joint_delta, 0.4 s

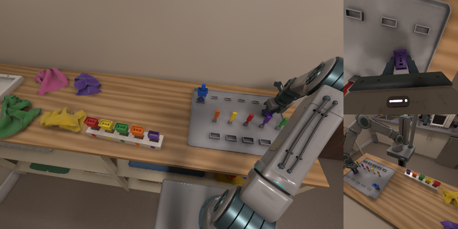R joints 33 52 7 84 2 38 -47, 612 -278 879, 14 4 -99, 28 -96 0, 33. Torso joints 569. Base. Camera -2 161 1572, 60 9 -79, 15 -99 0

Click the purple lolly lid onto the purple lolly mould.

R500454505512499534498467 B500500500
